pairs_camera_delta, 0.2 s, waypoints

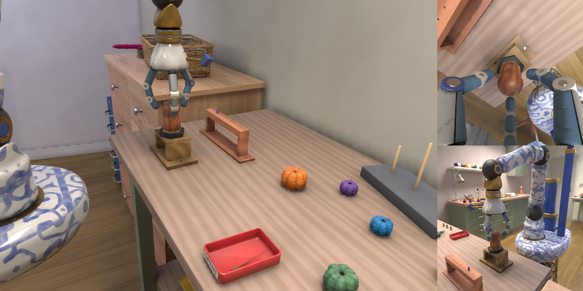R -118 -100 782, -3 90 43, -69 29 -66, 62, tips 0 -39 146, 34 19 147, -33 20 147. Base. Camera 391, 3 -90 -43

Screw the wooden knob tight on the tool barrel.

position x=+2 y=-43 z=-21 rotation rx=+0.0 ry=+0.0 rz=+0.0 grip=+1 thumb thumb_x=+0 thumb_y=+0 thumb_z=+0 index index_x=+0 index_y=+1 index_z=+0 middle middle_x=+0 middle_y=+1 middle_z=+0 | base forward=+0 left=+0 turn_left=+0.0
